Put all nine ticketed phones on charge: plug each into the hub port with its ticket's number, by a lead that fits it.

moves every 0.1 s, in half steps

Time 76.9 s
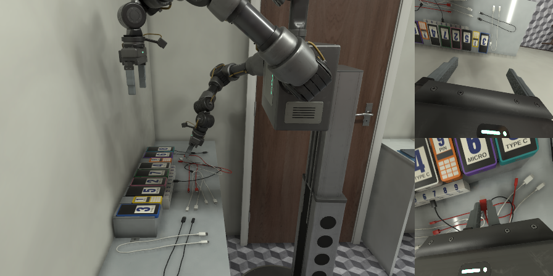C520 R475654598455589502504500600015e522555652 L445543478500600500493500400110e497468441

R530534405500496492500
R505544426500496500500
R480552453500496508500
R463550478499496512500
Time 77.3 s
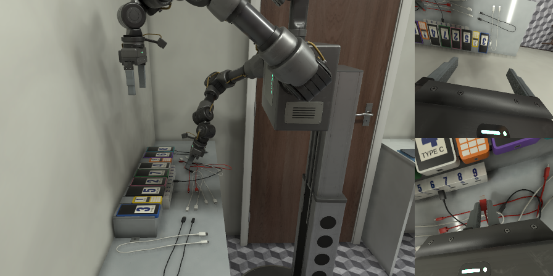C520 R474663584454589501501500600015e514565641 L446543478500600500493500400110e497468441

R458538494499496512500e495520482
R460520500500498508500
R468506501
R482500501500500502500
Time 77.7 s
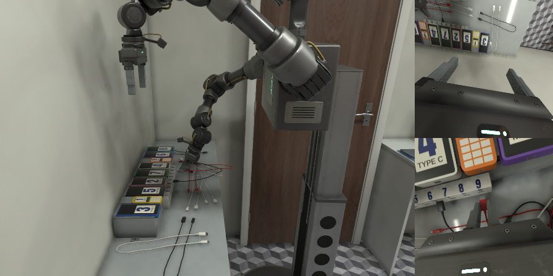C520 R467667584450587500500500600015e513567637 L445543478500600500493500400110e497468441

hold
hold
hold
R498500500
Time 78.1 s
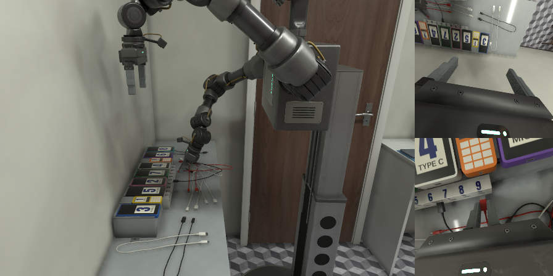C520 R467667584450586500500500600015e513567637 L446543478500600500493500400110e497468441

R494500500
R492498500
R492498500
R488500499
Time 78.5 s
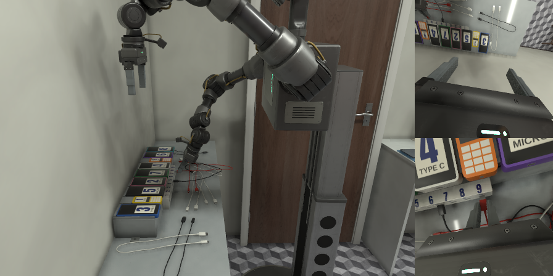C520 R465667584450586500500500600015e512567637 L445543478500600500493500400110e497468441

R486500499
R484500501
R480500501
R476500501
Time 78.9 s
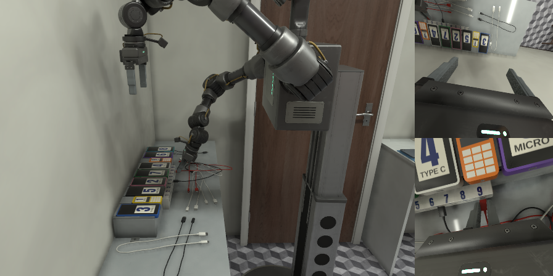C520 R464667584451587500499500600015e512567636 L446543478500600500493500400110e497468441

R472500501
R472500501
R476500501
R488500501
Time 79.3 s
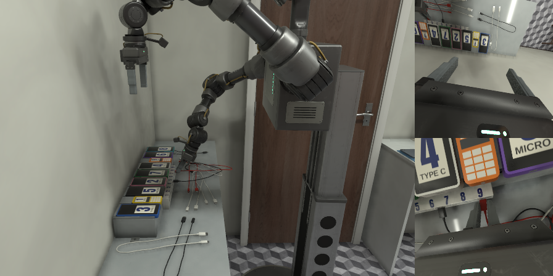C520 R463667584451587500499500600015e511567636 L446543478500600500493500400110e497468441

R500500502
hold
R500500500
hold
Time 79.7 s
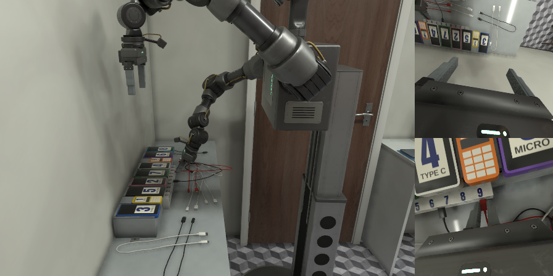C520 R463667584450587500500500600015e512567636 L446543478500600500493500400110e497468441

hold
R492500500
R484500499
R478500501
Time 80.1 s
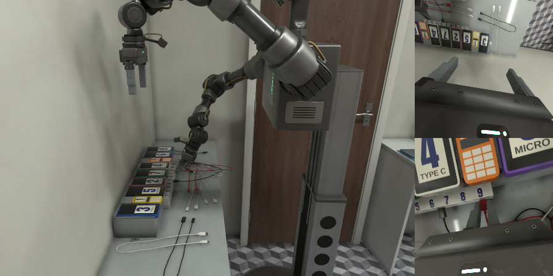C520 R463667584451587500499500600015e511567636 L446543478500600500493500400110e497468441

R474500501
R472500501
R474500501
R480500501
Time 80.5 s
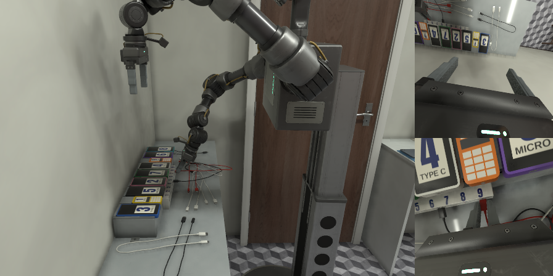C520 R463667584451587500499500600015e511567636 L447542478500600500493500400110e497468441

R486500501
R494500502
R500500500
R500500500
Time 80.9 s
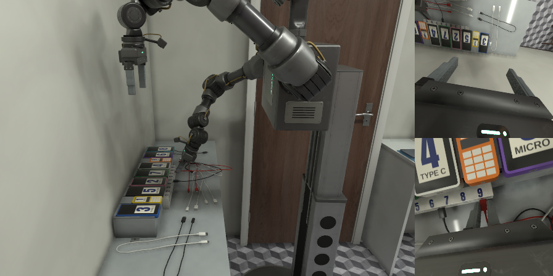C520 R463667584450587500500500600015e512567636 L445543478500600500493500400110e497468441

hold
hold
R500500500500500500510
R500500500500500500506
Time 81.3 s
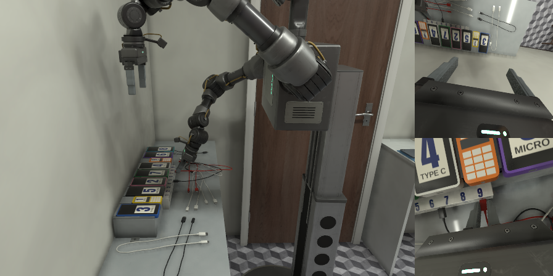C520 R463667584450587500500500600020e512567636 L446543478500600500493500400110e497468441

hold
hold
hold
hold
hold
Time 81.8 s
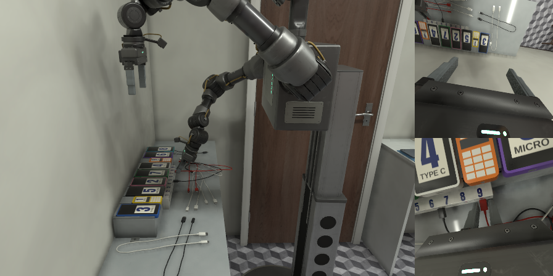C520 R464667584450587500500500600021e512567636 L446543478500600500493500400110e497468441

hold
R500500500500500500479
hold
hold
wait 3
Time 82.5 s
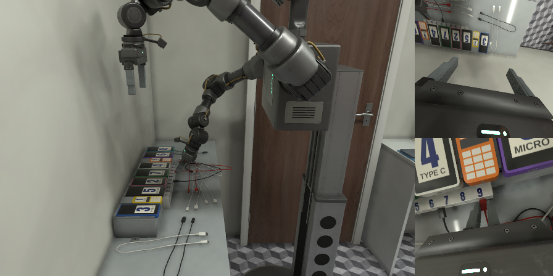C520 R464667584450587500500500600015e512567636 L446543478500600500493500400110e497468441

R492498500
R484498499
R478498499
R474500501
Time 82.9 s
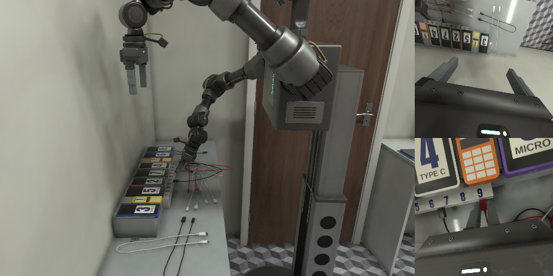C520 R463667584451587500499500600015e511567636 L446543478500600500493500400110e497468441

R474500501
hold
R482500501
R488500499
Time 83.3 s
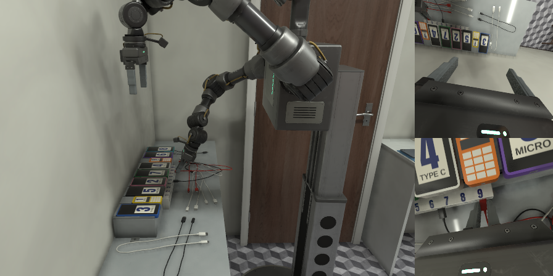C520 R463667584451587500499500600015e511567636 L446543478500600500493500400110e497468441

R496500502
R500500500
R502498500
hold
hold
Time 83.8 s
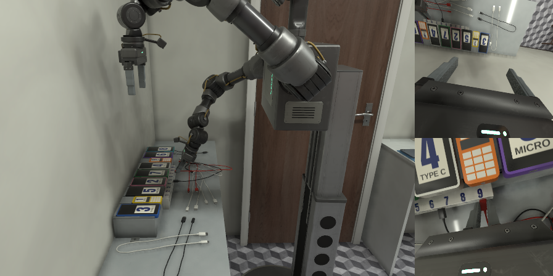C520 R463667584450587500500500600015e512568636 L445543478500600500493500400110e497468441

hold
hold
R502498500
R504498500
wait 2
R504496500500500500510
R504496500500500500507
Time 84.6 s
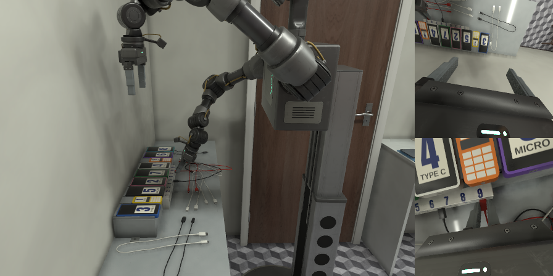C520 R463667584450587500500500600015e512568636 L445543478500600500493500400110e497468441

hold
hold
hold
hold
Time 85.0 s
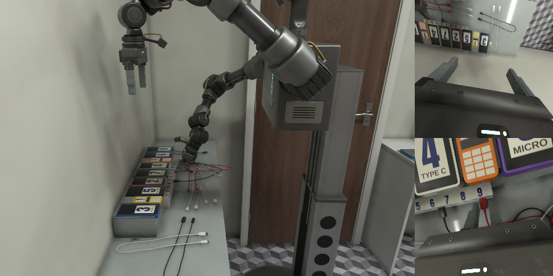C520 R464667584450586500500500600022e512567637 L446543478500600500493500400110e497468441

R506490500
R516468501500502500500e499478514
R530444501500504500500
R544426506500510500500
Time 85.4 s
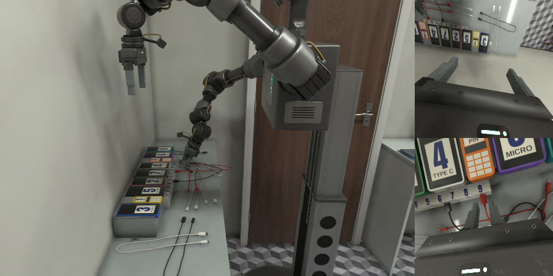C520 R468658585450587501502500600022e512564639 L445543478500600500493500400110e497468441

R543430526500514500500
R527446561500516500500
R508470588500518500500
R495488602500516500500
